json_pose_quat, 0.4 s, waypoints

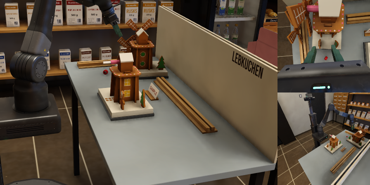R 562 369 234, 44 -1 -90, -1 -100 1, 45. Base. Camera -9 -1570 775, 31 86 -40, 95 -32 4
{"arm": {"position": [0.562, 0.369, 0.234], "rotation": [0.006, 0.974, -0.004, 0.225], "gripper": 0.045}, "base": [0.000, 0.000, 0.000]}

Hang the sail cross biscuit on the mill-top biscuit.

{"arm": {"position": [0.586, 0.464, 0.211], "rotation": [0.000, 0.974, -0.002, 0.225], "gripper": 0.038}}
